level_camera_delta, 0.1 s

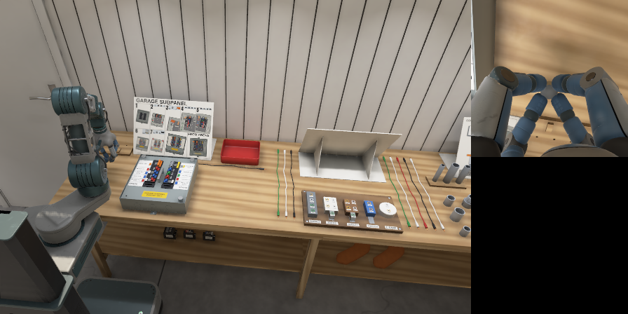R -591 1019 1187, 0 100 1, -80 -1 60, 16, tips 0 -18 156, 18 0 156, 0 17 156, -18 0 157. Base. Camera 1939, 1 65 76, 100 -1 0

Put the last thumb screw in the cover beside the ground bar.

R521500467499464499485t500506497i486501493m500488494r513501494 B500500500
